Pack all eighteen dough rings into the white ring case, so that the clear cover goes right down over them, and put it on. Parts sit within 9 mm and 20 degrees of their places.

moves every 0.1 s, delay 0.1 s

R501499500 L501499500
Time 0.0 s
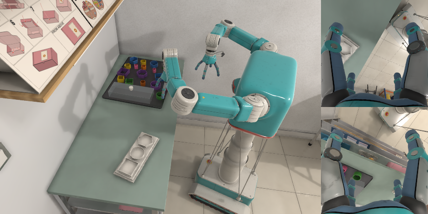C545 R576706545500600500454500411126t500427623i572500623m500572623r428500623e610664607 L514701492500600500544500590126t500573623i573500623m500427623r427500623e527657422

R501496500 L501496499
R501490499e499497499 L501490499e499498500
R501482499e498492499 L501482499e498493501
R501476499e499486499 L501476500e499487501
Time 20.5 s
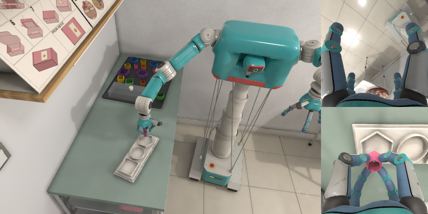C545 R482743451500600500406500466024t500480622i519500622m500518621r481500622e510688518 L655677416500600500404500529126t500573623i573500623m500427623r427500623e721640440

hold
R501499500
R499501499
R497503498
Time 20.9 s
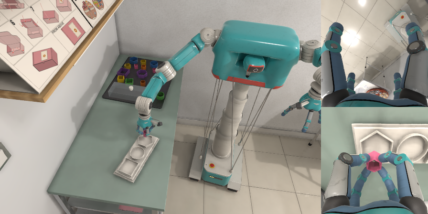C545 R482743451499600500406500466024t500480622i519500622m500518621r481500622e511688518 L655677416500600500404500529126t500573623i573500623m500427623r427500623e721640440

R498505498
R499507499
R500509500
R500511500
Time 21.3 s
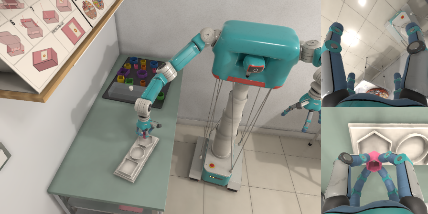C545 R481745450500600500406500466024t500480622i519500622m500518621r481500622e512688515 L655677416500600500404500529126t500573623i573500623m500427623r427500623e721640440

R500513501
R500514501
R500514501
R500511501
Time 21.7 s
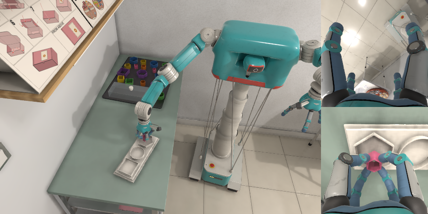C545 R480752450500600500406500466024t500480622i519500622m500518621r481500622e514689514 L655677416500600500404500529126t500573623i573500623m500427623r427500623e721640440

R501505501
R501501501i487499494m500489495r513499494
Ri487499494r513499494
Ri487499494r513499494
Rt500506498i490499496m500492497r510499496
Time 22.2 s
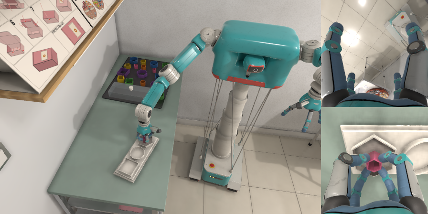C545 R480755450499600500406500466024t500480622i519500622m500518621r481500622e515689513 L655677416500600500404500529126t500573623i573500623m500427623r427500623e721640440

R500499501500499500500t500502499i497500499m500497499r503500499
Rt500499500i501500500m500501500r499500500
Rt500498500i502500500m500502500r498500500
R500497501t500497500i503500500m500503500r497500500
R501490501t500496500i504500500m500504500r496500500
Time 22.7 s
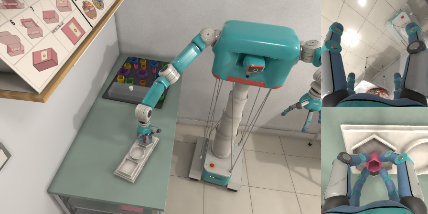C545 R480755450499600500406500465028t500478622i521500622m500520622r479500622e515689513 L655677416500600500404500529126t500573623i573500623m500427623r427500623e721640440

R500481502t500495500i506500500m500506500r494500500
R499471508500501500500t500496501i505500501m500506501r495500501
R497465518i504500501m500505501r496500501
R495472534500501500500
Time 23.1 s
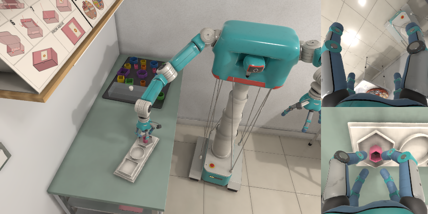C545 R480746452499600500406499466039t500473623i526500623m500526622r474500622e512689516 L655677416500600500404500529126t500573623i573500623m500427623r427500623e721640440

R494483548500502499500t500499500r498500500
R493493554500502499500i501500500
R492497555500502500500r499500500e485503556
R492499555500502500500
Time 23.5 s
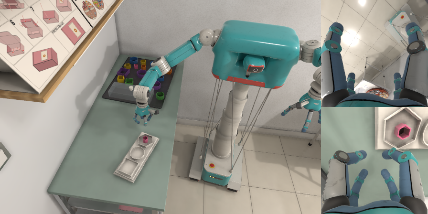C545 R477740473499600500405499468042t500472623i528500623m500528623r472500623e503692537 L655677416501600500404500529126t500573623i573500623m500427623r427500623e721640440

R492499555500502499500 L501499501
R493499555500502499500
R492499555500502500500
R492499555500503500500
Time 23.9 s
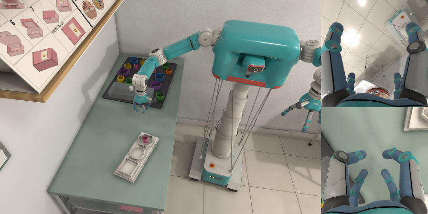C545 R474740497500600500404499471042t500472623i528500623m500528623r472500623e499691562 L655677416501600500404500529126t500573623i573500623m500427623r427500623e721640440

R493499555
R493499555500502500500
R492499555501502500500
R492499555501502500500
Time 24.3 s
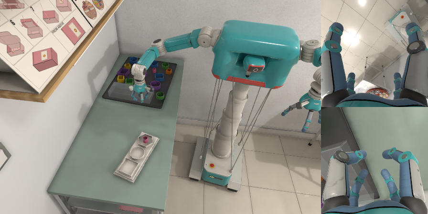C545 R471740520499600500403499474042t500472623i528500623m500528623r472500623e501687584 L655677416501600500404500529126t500573623i573500623m500427623r427500623e721640440

R492499554500503500500
R492499555
R493499555500502500500
R493499554500502500500
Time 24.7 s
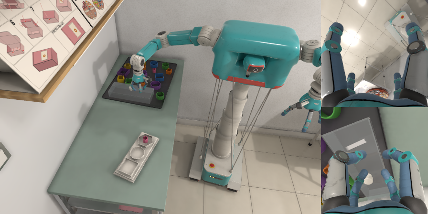C545 R467739544499600499403499477042t500472623i528500623m500528623r472500623e508682602 L655677416501600500404500529126t500573623i573500623m500427623r427500623e721640440

R493499555501502500500
R492499554501502500500
R492500554500503500500
R493500555
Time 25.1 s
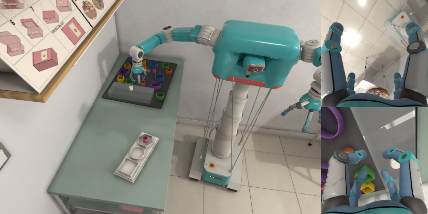C545 R464739568500600500402500480042t500472623i528500623m500528623r472500623e517679615 L655677416501600500404500529126t500573623i573500623m500427623r427500623e721640440

R493499555501502500500
R493499554501502500500
R493499554500502500500e514502511
R493499555500502500500e514507508
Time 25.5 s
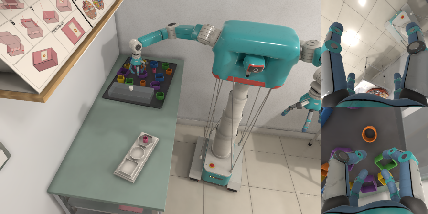C545 R461739592500600500401500483042t500472623i528500623m500528623r472500623e525677623 L655677417500600500404500529126t500573623i573500623m500427623r427500623e721640440

R493500555500502500500
R493500555501502500500
R493499554501502501500
R492500553500502501500
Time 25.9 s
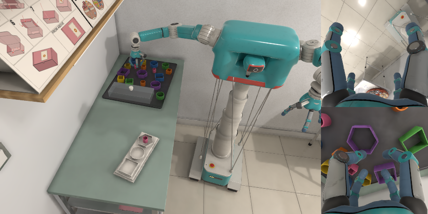C545 R458740616500600500401500486042t500472623i528500623m500528623r472500623e529678626 L655677417500600500404500529126t500573623i573500623m500427623r427500623e721640440

R493502553500503500500
R493508547
R494515539501501500500 L499499500
R497517524
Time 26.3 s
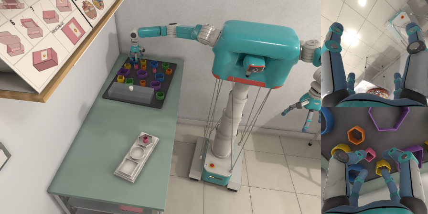C545 R454742638500600499401500489042t500472623i528500623m500528623r472500623e525677624 L655677417500600500404500529126t500573623i573500623m500427623r427500623e721640440

R499515511
R500509504
hold
hold
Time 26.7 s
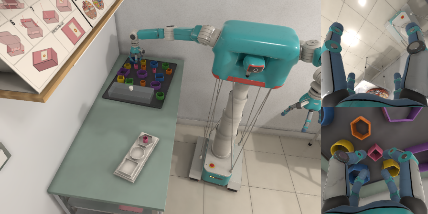C545 R454748643500600500401500490042t500472623i528500623m500528623r472500623e521679619 L655677416500600500404500529126t500573623i573500623m500427623r427500623e721640440

R500499500
hold
hold
hold
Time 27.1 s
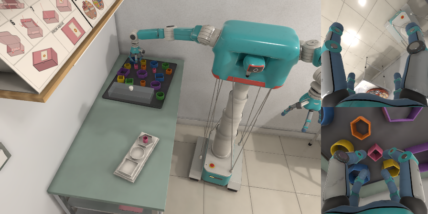C545 R454748643500600500401500490042t500472623i528500623m500528623r472500623e521679619 L655677416500600500404500529126t500573623i573500623m500427623r427500623e721640440

R499499500
hold
hold
hold
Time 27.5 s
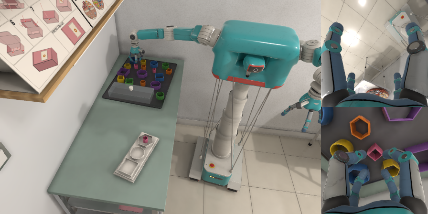C545 R453748642500600500401500490042t500472623i528500623m500528623r472500623e520679619 L655677416500600500404500529126t500573623i573500623m500427623r427500623e721640440

R499506500500501500500t500501500i498500500m500498500r502500500
R498513500t500505499i492500498m500493498r508500498
R498520500500501500500t500501500i498500500m500498500r502500500
R498523500t500505499i492500498m500493498r507500498
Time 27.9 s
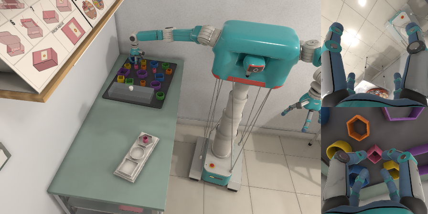C545 R453752642500600500400500491037t500474622i524500622m500524622r475500622e519680617 L655677416500600500404500529126t500573623i573500623m500427623r427500623e721640440

R499520500t500501500i499500500m500499500r501500500
R500514500t500500501i502500501m500502501r498500501
R501507500
hold
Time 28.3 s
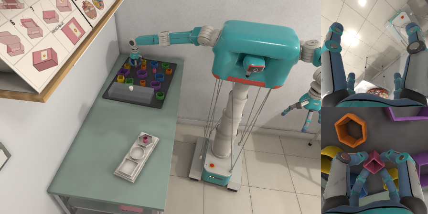C545 R453760642500600500400500491035t500475623i523500623m500523622r476500622e511683607 L655677416500600500404500529126t500573623i573500623m500427623r427500623e721640440

hold
hold
Rt500505500i496500500m500496500r504500500
Rt500509500i491500500m500491500r509500500
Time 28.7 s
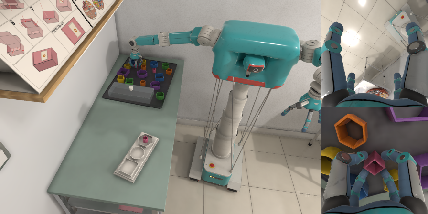C545 R453760642500600500400500491037t500475623i525500623m500525623r475500623e511683606 L655677416500600500404500529126t500573623i573500623m500427623r427500623e721640440

Rt500505498i494500498m500494498r506500498
Rt500503500i497500500m500498500r502500500
Rt500502499i498500499m500498499r502500499
R500498501t500507498i492500497m500492497r508500497
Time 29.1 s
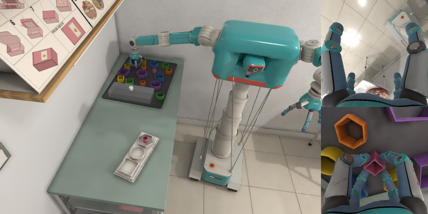C545 R453760642500600500400500491026t500481623i520500623m500520623r479500623e511683606 L655677416500600500404500529126t500573623i573500623m500427623r427500623e721640440

R499490501t500510496i486500494m500485494r515500494
R499480500t500512494i484500492m500483492r517500492
R501468500i485500493r516500493
R503459498t500511495r515500493
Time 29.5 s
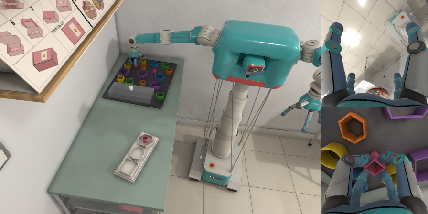C545 R453755642500600500400500491023t500483623i518500622m500519622r482500622e514682611 L655677416501600500404500529126t500573623i573500623m500427623r427500623e721640440

R503459484499498501500
R504465467499495500500 L500499500
R505479455500492500500
R506491448500491500500
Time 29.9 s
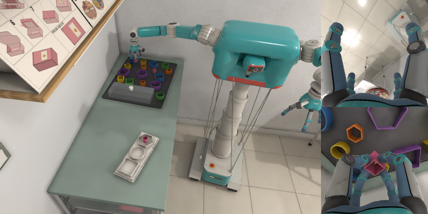C545 R454739633500600500401500486023t500483623i518500622m500519622r482500622e525676624 L655677417501600500404500529126t500573623i573500623m500427623r427500623e721640440

R506497446499491500500
R506498445499492500500
R506499445499492500500
R506499446500491499500
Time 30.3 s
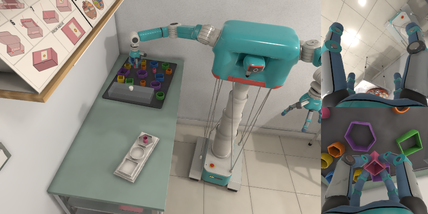C545 R457738609499600500404499474023t500483623i518500622m500519622r482500622e528677626 L655677417500600500404500529126t500573623i573500623m500427623r427500623e721640440

R506499446500491499500
R506499446499491500500
R506499446499491500500
R506499446500491500500
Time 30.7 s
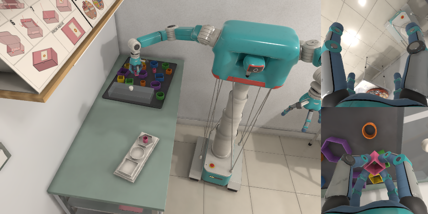C545 R459738585499600500408500460023t500483623i518500622m500519622r482500622e524680622 L655677417500600500404500529126t500573623i573500623m500427623r427500623e721640440

R506499446500491500500
R506498446499492500500
R506498446499492500500e479500476
R507499446500491499500
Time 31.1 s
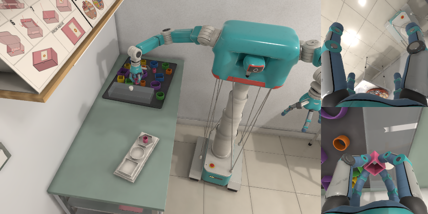C545 R462738561499600500414499449023t500483623i518500622m500519622r482500622e516682613 L655677417500600500404500529126t500573623i573500623m500427623r427500623e721640440

R507499447500491499500
R506499447499491500500
R506499447499491500500
R506498446500492500500
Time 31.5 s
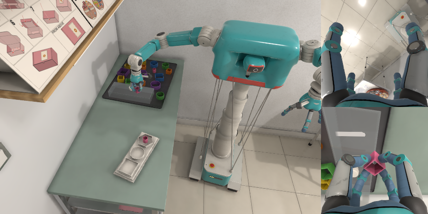C545 R465738537500600500422500438023t500483623i518500622m500519622r482500622e506682599 L655677416500600500404500529126t500573623i573500623m500427623r427500623e721640440

R506498446500492500500
R507499446499491500500
R507499446499491500500
R507498446499491500500
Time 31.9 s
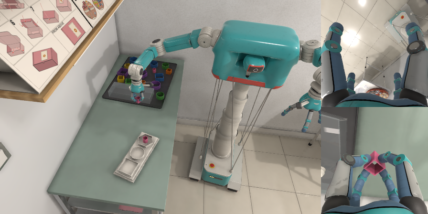C545 R468738513500600500430500428023t500483623i518500622m500519622r482500622e500685581 L655677416500600500404500529126t500573623i573500623m500427623r427500623e721640440

R507498446500491500500
R507498446500492500500
R507498446499492500500
R507498446499491501500
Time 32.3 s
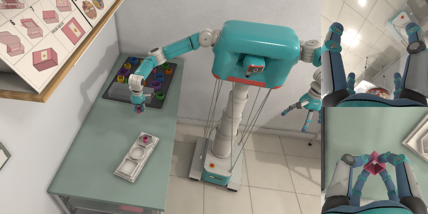C545 R470738489500600501440501420023t500483623i518500622m500519622r482500622e498688558 L655677416500600500404500529126t500573623i573500623m500427623r427500623e721640440

R507499447500491501500
R507500448500491500500
R507505452499492500500
R505510459499494501500
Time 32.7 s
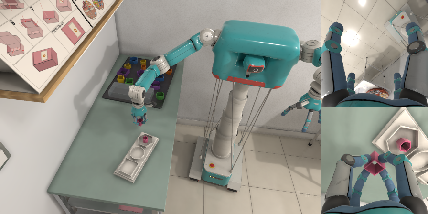C545 R473739465500600501452501413023t500483623i518500622m500519622r482500622e502688534 L655677416500600500404500529126t500573623i573500623m500427623r427500623e721640440

R503513474499496501500
R502512487
R501507497500499500500
R501501500
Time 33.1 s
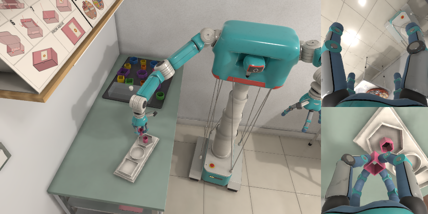C545 R474745455500600500456500410023t500483623i518500622m500519622r482500622e508686519 L655677416500600500404500529126t500573623i573500623m500427623r427500623e721640440

hold
hold
hold
hold
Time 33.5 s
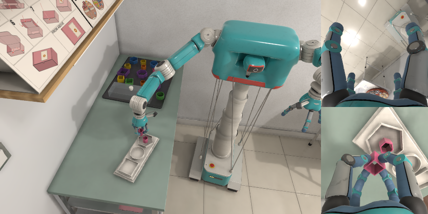C545 R474745455500600500456500410023t500483623i518500622m500519622r482500622e509686519 L655677416500600500404500529126t500573623i573500623m500427623r427500623e721640440

hold
R501498502
hold
hold
hold
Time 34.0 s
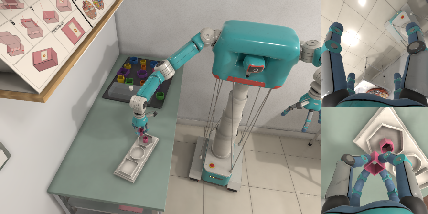C545 R475745455500600500456500410023t500483623i518500622m500519622r482500622e509686519 L655677416500600500404500529126t500573623i573500623m500427623r427500623e721640440

B504500500
B514500501
B527500501
B539500505
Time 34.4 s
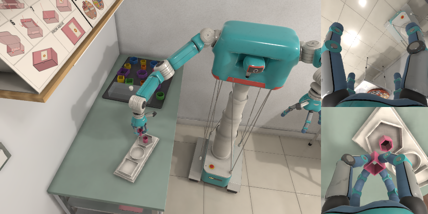C545 R473744454500600500456500410023t500483623i518500622m500519622r482500622e508686517 L653676413500600500404500529126t500573623i573500623m500427623r427500623e720640437

B548501507
B555501507
Ri486501494m499484493r515501493 B558502508
B557502508
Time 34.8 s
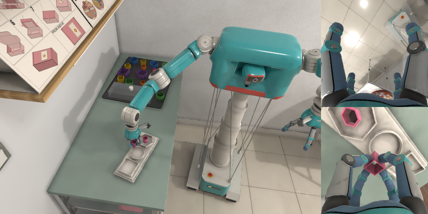C545 R466745432500600500456500410023t500483623i518500622m500519622r482500622e501686498 L646677391500600500404500529126t500573623i573500623m500427623r427500623e713640417

B551502506
B543502504
B531502502
B517503499
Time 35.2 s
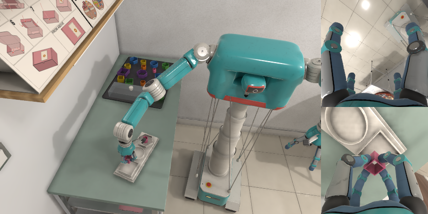C545 R461745409500600501457500410023t500482623i518500623m500519623r482500622e495686475 L641677371501600501404500528126t500573623i573500623m500427623r427500623e708640398

hold
hold
hold
hold
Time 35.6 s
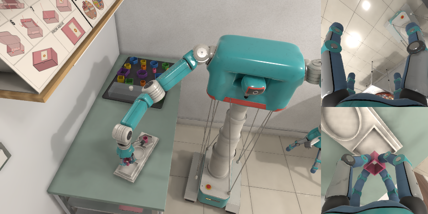C545 R460745407500600500457500410023t500482623i518500623m500519623r482500622e494686471 L641676370500600500404500528126t500573623i573500623m500427623r427500623e707640394

hold
hold
R500497503
hold
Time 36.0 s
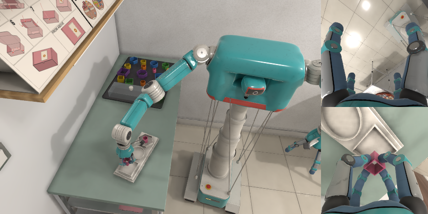C545 R460745408500600500457500410023t500482623i518500623m500519623r482500622e494686471 L640677369500600500404500528126t500573623i573500623m500427623r427500623e707640393

hold
B500500500
R502499501
R503501501
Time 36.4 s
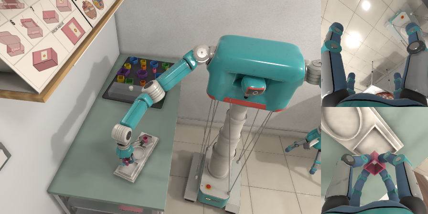C545 R460745407500600500457500410023t500482623i518500623m500519623r482500622e494686471 L640677369501600500404500528126t500573623i573500623m500427623r427500623e707640393

R503503500
R502505500500501500500
R500508501
R500511501
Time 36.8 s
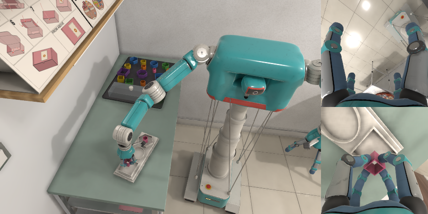C545 R461747407500600500456500410023t500482623i518500623m500519623r482500622e494687471 L640677369500600500404500528126t500573623i573500623m500427623r427500623e707640393

R501513501
R501514500
R500514501t500511494i486501493m499484492r515501493
R500511501
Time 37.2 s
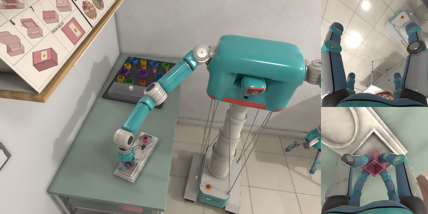C545 R461754407500600500456500410023t500482623i518500623m500519623r482500622e496689469 L640677369500600500404500528126t500573623i573500623m500427623r427500623e707640394

hold
R500500501
Ri486501494m499484492r515501493
Ri486501494m499484492r515501493
